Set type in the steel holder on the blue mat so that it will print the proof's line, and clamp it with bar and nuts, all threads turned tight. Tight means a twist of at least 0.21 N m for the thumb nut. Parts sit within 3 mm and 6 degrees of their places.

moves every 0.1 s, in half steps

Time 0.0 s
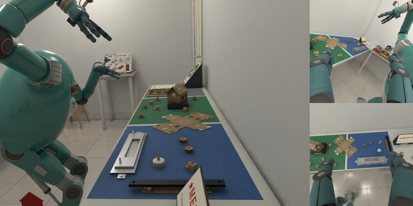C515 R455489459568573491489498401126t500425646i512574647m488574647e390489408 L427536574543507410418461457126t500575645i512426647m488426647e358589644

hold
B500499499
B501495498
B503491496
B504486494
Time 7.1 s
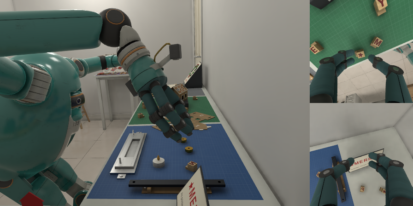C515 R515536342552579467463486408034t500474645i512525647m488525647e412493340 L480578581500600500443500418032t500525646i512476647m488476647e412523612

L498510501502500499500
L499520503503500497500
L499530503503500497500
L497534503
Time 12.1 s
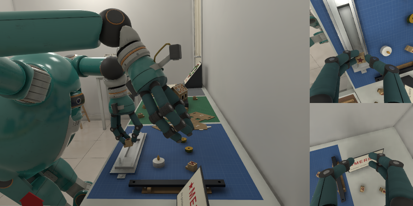C515 R515536342552579467463486408034t500474645i512525647m488525647e412493340 L478574417512599500591489460014t500516645i512487646m488483647e464521491

Lt500499500i500499501
L500500500m500503499
Li500499500
Li500499500
hold
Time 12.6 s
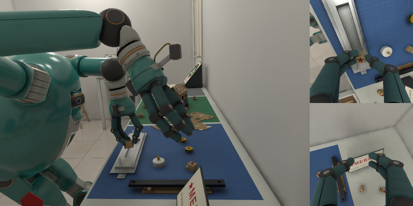C515 R515536342552579467463486408034t500474645i512525647m488525647e412493340 L478574417513599500591488460016t500517646i512485646m488483647e464522491

Lm500502499
Lt500499499
L501504502
L500512504502502499500
L500520504t500497499i500501500m500504499
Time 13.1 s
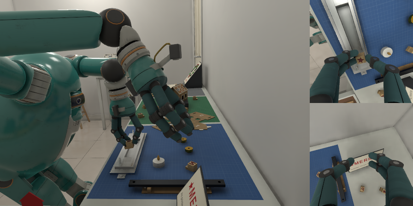C515 R515536342552579467463486408034t500474645i512525647m488525647e412493340 L478575418513599500591488459016t500517646i512485646m488483647e464522492

L498526501502502499500t500494498i500503499m500506498
L498528501t500493498i500504499m500507498
L499526498t500494498i500502499
L499520498t500496499m500505499
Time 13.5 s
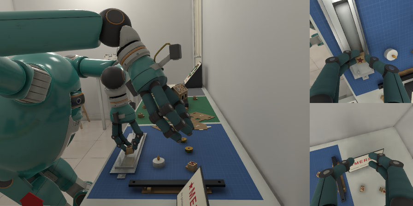C515 R515536342552579467463486408034t500474645i512525647m488525647e412493340 L478580418513599501590488458013t500516645i512488645m488483647e464525491

L496512500t500498499i500499500
L496506502500500504500t500499500i500498501m500504499
L502504499502502514500i500498501
L508506499503502523500i500498501
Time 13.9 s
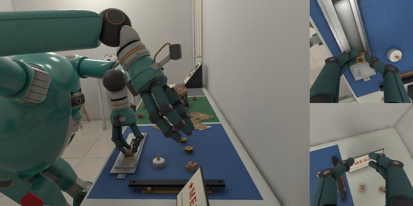C515 R515536342552579467463486408034t500474645i512525647m488525647e412493340 L477583418509600501590492458015t500517646i512487646m488483647e464526491

L507506497502500521500t500498499m500503499
L505506496502500514500t500499499
L503506497500500506500i500499500
L502504499
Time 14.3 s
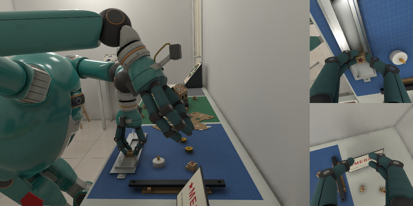C515 R515536342552579467463486408034t500474645i512525647m488525647e412493340 L478584417498600503591503458016t500517645i512486646m488483647e462527488

Lt500497500i500501500m500504499
Lt500494498i500502499m500506498
Li500503499
Lt500496498i500501499m500505498
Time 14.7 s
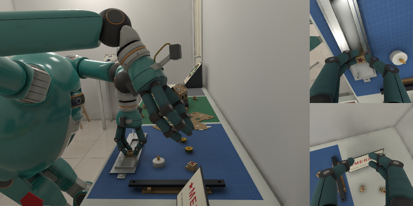C515 R515536342552579467463486408034t500474645i512525647m488525647e412493340 L478584417498600502591503458014t500516645i512487646m488483647e462527488

Lt500498500m500503499
Lt500500501i500499500m500501500
Lt500502500i500498501m500499500
Lt500503500i500496501m500498500
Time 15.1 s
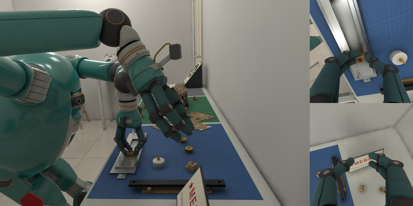C515 R515536342552579467463486408034t500474645i512525647m488525647e412493340 L478584417498600502591503458015t500517646i512487645m488481647e462527488

Lt500504500i500495501m500497500
Lt500507500i500492500m500494500
Lt500507500i500493500
Lm500497500
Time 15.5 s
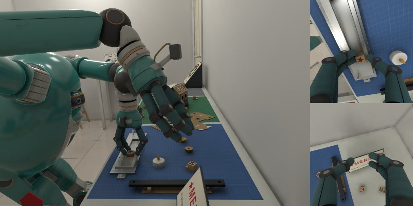C515 R515536342552579467463486408034t500474645i512525647m488525647e412493340 L478584417498600502591503458028t500524646i512479646m488477647e462527488

Lt500502500i500497501
Lm500500499
L500494500
L499476503
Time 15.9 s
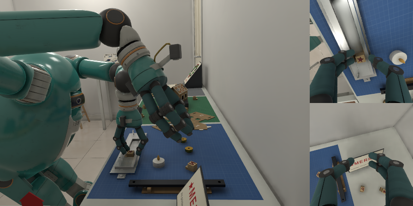C515 R515536342552579467463486408034t500474645i512525647m488525647e412493340 L478583418498600503591503458032t500525646i512476647m488476646e462527488

L501460513494502496500
L503454538487506490500
L502458562484508487500
L502468579482510482500
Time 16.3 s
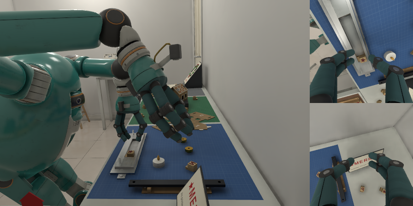C515 R515536342552579467463486408034t500474645i512525647m488525647e412493340 L479574427506600493588491454032t500525646i512476647m488476646e469525501

L502484590480512478500
L502496599479514476500
L500500610481518471500
R500500500 L500502626484520466500
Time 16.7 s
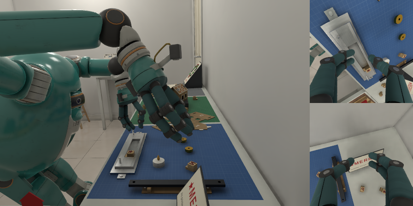C515 R515536342552579467463486408034t500474645i512525647m488525647e412493340 L479573449525594477578466448032t500525646i512476647m488476646e475527531

L498502633489522463500
L500502632498522464500
L502502631508520466500
L501502629516520472500
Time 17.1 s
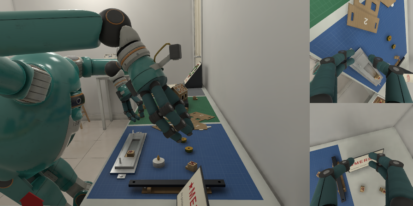C515 R515536342552579467463486408034t500474645i512525647m488525647e412493340 L479573477544585471558449437032t500525646i512476647m488476646e469528563

L503500628525520483500
L506498630533520495500
L508498629537520506500e434444588
L507500627539520516500e434442575
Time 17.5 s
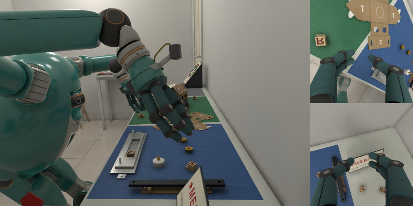C515 R515536342552579467463486408034t500474645i512525647m488525647e412493340 L480573505542590485546465418032t500525646i512476647m488476646e456520586

L507498627535520522500e427446569
L509498626530522525500
L510498628523522525500
L508500629520522527500
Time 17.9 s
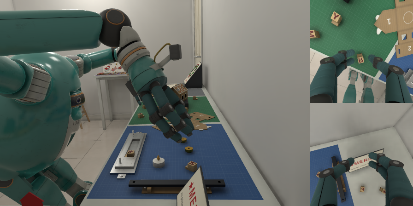C515 R515536342552579467463486408034t500474645i512525647m488525647e412493340 L481573533524597499536490407032t500525646i512476647m488476646e438511600

L508500629515522526500
L507500627508520525500
L508506618503518523500
L507512605500516522500
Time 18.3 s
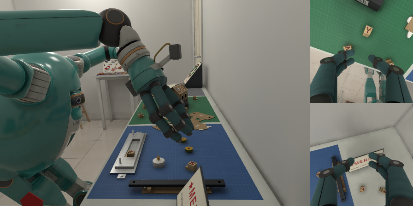C515 R515536342552579467463486408034t500474645i512525647m488525647e412493340 L481574559506600501524500403032t500525646i512476647m488476646e424507607

L504522574498510516500
L503526538499506507500
L501518513501504502500
hold
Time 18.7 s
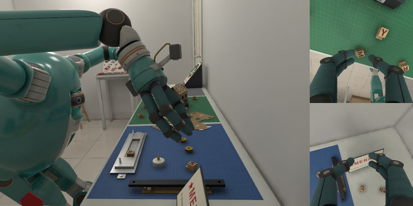C515 R515536342552579467463486408034t500474645i512525647m488525647e412493340 L482578567500600500520500402032t500525646i512476647m488476646e421508608

hold
L500500500
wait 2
L500510500503500501500
L499520503
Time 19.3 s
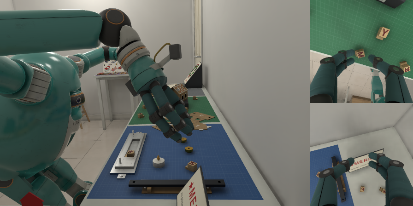C515 R515536342552579467463486408034t500474645i512525647m488525647e412493340 L482579567500600501519501402032t500525646i512476647m488476646e421508608

L499530503503500501500
L499534503504500500500e509504496
L500532500
L499520498
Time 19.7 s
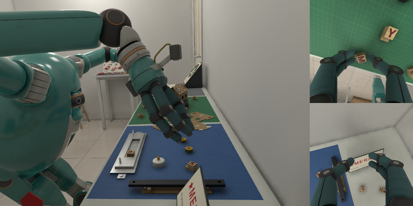C515 R515536342552579467463486408034t500474645i512525647m488525647e412493340 L481586568499600503519503402032t500525646i512476647m488476646e423510608

L500512500
hold
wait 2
Lt500495500i500506500m500504501
hold
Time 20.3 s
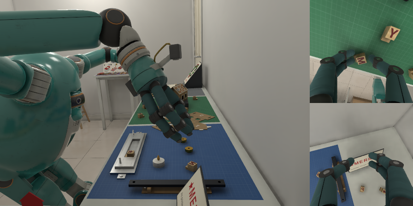C515 R515536342552579467463486408034t500474645i512525647m488525647e412493340 L481587568500600503519503402030t500524646i512477647m488476647e423510608

Lt500495500i500506500m500505500
Lt500495500i500504500m500506500
Lt500497499i500503499m500504499
Lt500497500i500502500m500503500
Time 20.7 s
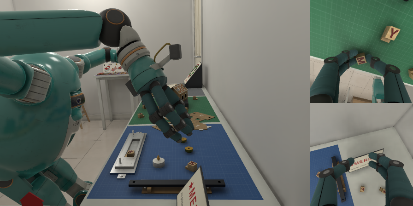C515 R515536342552579467463486408034t500474645i512525647m488525647e412493340 L481587568500600503519503402019t500519646i512483647m488482647e423510608

L500490500t500497499i500503499m500503499
L499470498500498500500t500494498i500505498m500505498
L499446487501496493500t500492497i500506498m500507498
L497426467502492484500
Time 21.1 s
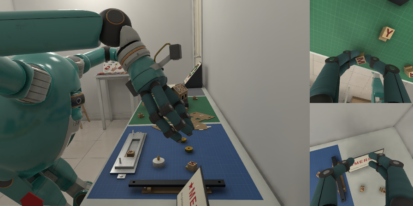C515 R515536342552579467463485408034t500474645i512525647m488525647e412493340 L481582568500600503520503402014t500516645i512487645m488483647e422508608

L494428433502488478500i500503499m500508498
L492450402500482474500t500495499m500507498
L494476379494480474500t500497499i500500501
L492492371487480475500t500498500i500499501m500506498e568512470
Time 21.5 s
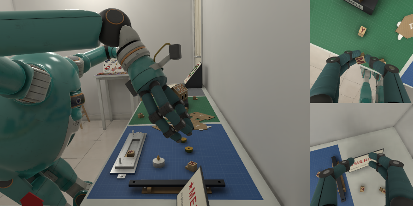C515 R515536342552579467463485408034t500474645i512525647m488525647e412493340 L481569547519598504532498405012t500515645i512491645m488482647e427507606

L492500371483478475500t500499500i500498501m500505499e577516462
L493502373477476477500t500499500i500498501m500504499e582522451
L495502372473476481500t500499500i500497501e585530443
L495500372469478482500m500503499e583532438
